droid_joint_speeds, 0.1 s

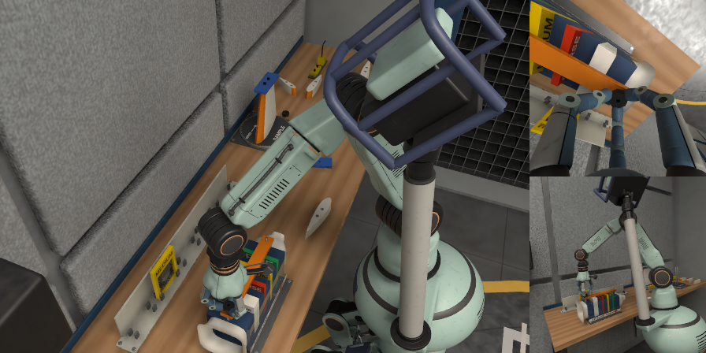R joints -50 15 107 -9 52 -36, 280 343 171, 0 0 -100, -2 100 0, 20, tips 0 -18 144, 16 10 144, -16 8 144. Torso joints 227. Base. Camera -30 873 1148, 28 -67 -69, -92 -39 0

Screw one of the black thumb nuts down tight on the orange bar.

[0.00, 0.00, 0.01, -0.01, -0.01, 2.03, 0.88, 0.000, 0.000, 0.000, 0.000, 0.000, 0.000, 0.000, 0.000, 0.000, 0.000, 0.000, 0.000, 0.00]
